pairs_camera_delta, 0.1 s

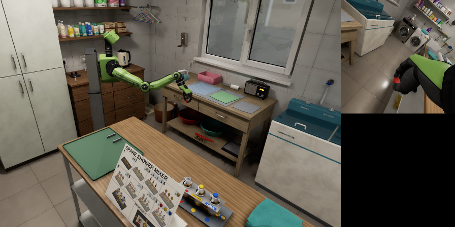R 137 -111 1870, -4 88 47, 79 32 -53, 16, tips 16 33 124, 24 63 125, 6 64 125, -11 43 56. Base. Camera 1775, 3 -88 -47

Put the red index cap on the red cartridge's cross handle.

position x=-1 y=+0 z=-1 rotation rx=+0.0 ry=+0.2 rz=-0.4 grip=-15 thumb thumb_x=+2 thumb_y=+12 thumb_z=-4 index index_x=-2 index_y=-6 index_z=-2 middle middle_x=+0 middle_y=-6 middle_z=-2 ring ring_x=+0 ring_y=+0 ring_z=+0 | base forward=+3 left=+0 turn_left=-0.3
